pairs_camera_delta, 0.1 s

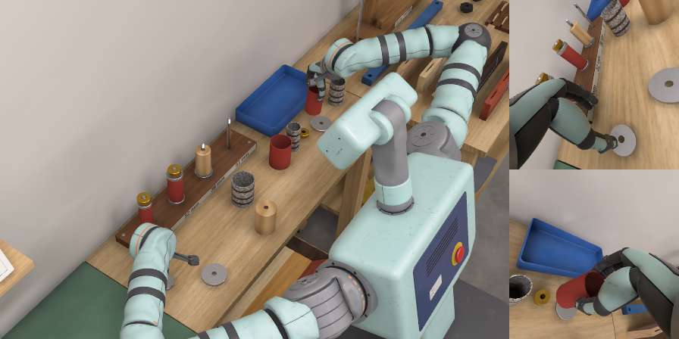R 156 -199 1859, -3 69 72, -35 -68 64, 36, tips 13 15 104, 18 64 105, 3 64 105. L -193 195 1585, -3 68 73, 5 73 -68, 55, tips 12 -5 104, 18 -73 106, 3 -73 105. Base. Camera 1350, 3 -69 -72

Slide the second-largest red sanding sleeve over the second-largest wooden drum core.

R: position x=-44 y=+11 z=-27 rotation rx=+0.2 ry=-4.4 rz=-4.7 grip=-14 thumb thumb_x=+1 thumb_y=+16 thumb_z=-3 index index_x=-1 index_y=-11 index_z=-2 middle middle_x=+1 middle_y=-6 middle_z=-1 | L: position x=-6 y=+28 z=+3 rotation rx=-0.3 ry=+0.1 rz=-0.1 grip=+1 thumb thumb_x=+0 thumb_y=+0 thumb_z=+0 index index_x=+0 index_y=+0 index_z=+0 middle middle_x=+0 middle_y=+0 middle_z=+0 | base forward=+0 left=+0 turn_left=+0.0
